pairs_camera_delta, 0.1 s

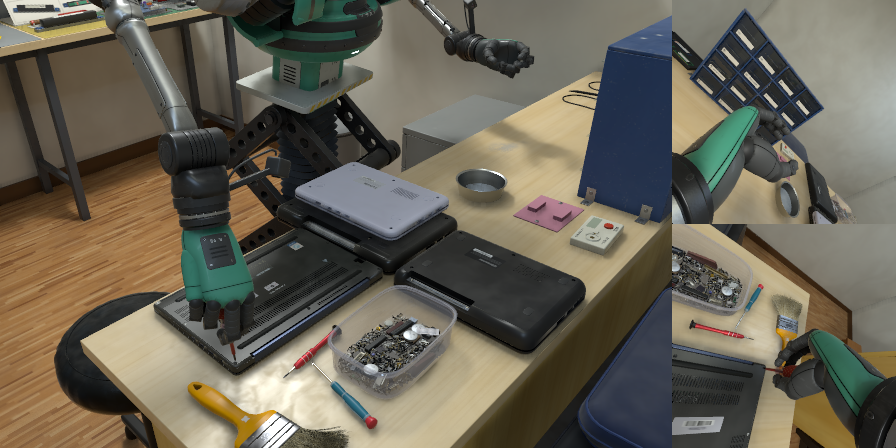R -137 126 763, -17 75 64, 45 64 -62, 9, tips 16 33 124, 24 59 125, 6 56 125, -10 44 56, -22 42 50. L 373 -357 1317, -19 52 -83, -98 -5 20, 42, tips 15 -18 124, 23 -75 126, 6 -75 125, -10 -40 66, -21 -39 60. Base. Camera 584, -2 -86 -51

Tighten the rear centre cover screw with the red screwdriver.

R: position x=+0 y=+1 z=+1 grip=-9 thumb thumb_x=+1 thumb_y=+21 thumb_z=-8 index index_x=-2 index_y=-12 index_z=-5 middle middle_x=+0 middle_y=-7 middle_z=-3 ring ring_x=+0 ring_y=+0 ring_z=+0 little little_x=+0 little_y=+0 little_z=+0 | L: position x=+0 y=+0 z=+0 grip=+1 thumb thumb_x=+0 thumb_y=+0 thumb_z=+0 index index_x=+0 index_y=+0 index_z=+0 middle middle_x=+0 middle_y=+0 middle_z=+0 ring ring_x=+0 ring_y=+0 ring_z=-1 little little_x=+0 little_y=+0 little_z=+0 | base forward=+0 left=+0 turn_left=+0.0
